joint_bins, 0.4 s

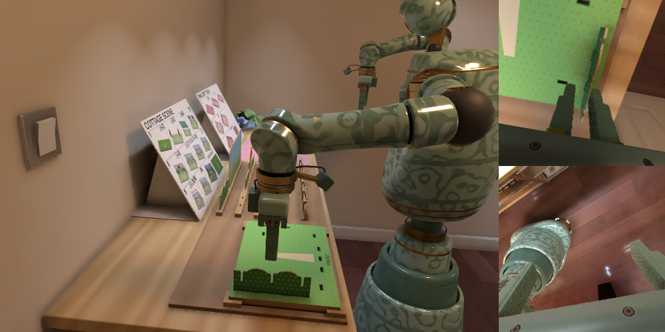R joints 31 120 -19 138 -92 89 -173, 283 -384 231, -1 0 -100, 0 -100 0, 110. L joints 86 99 -88 82 122 -97 28, 314 666 109, 0 1 -100, -27 96 1, 17. Torso joints 318. Base. Camera 143 1210 461, 35 -88 -32, -92 -39 3

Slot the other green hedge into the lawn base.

129 128 127 128 128 128 128 255 128 113 143 153 129 110 128 40 128 128 128 128
